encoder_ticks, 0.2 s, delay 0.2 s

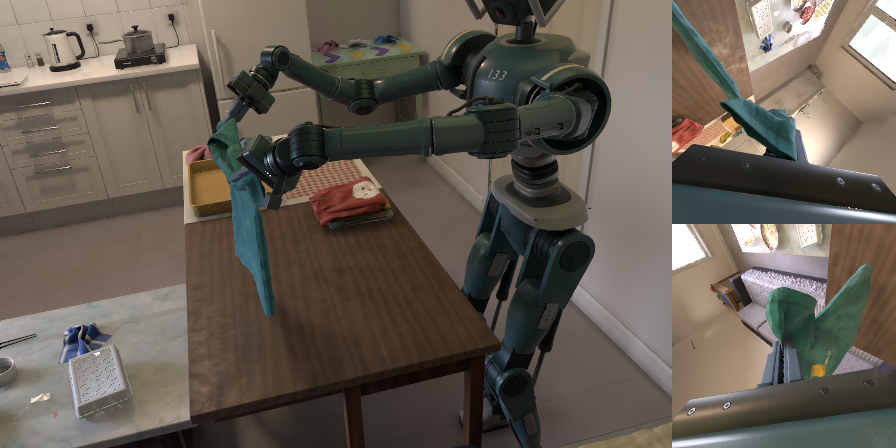R joints 70 25 -33 71 58 -70 -78, 708 -169 1209, 69 44 -57, -63 -1 -77, 3. L joints 105 36 -110 57 -26 40 62, 711 178 1208, 56 -69 -46, 63 -1 78, 3. Torso joints 475. Base. Camera 733 1238 1656, -16 -86 -48, -97 23 -9
2845,2327,1673,2852,2703,1250,1160,3,3243,2463,798,2701,1753,2500,2755,3,475,0,0,2048

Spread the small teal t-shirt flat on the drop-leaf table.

2787,2315,1674,2783,2697,1368,1073,2,3122,2403,866,2596,1774,2477,2630,2,475,0,0,2048
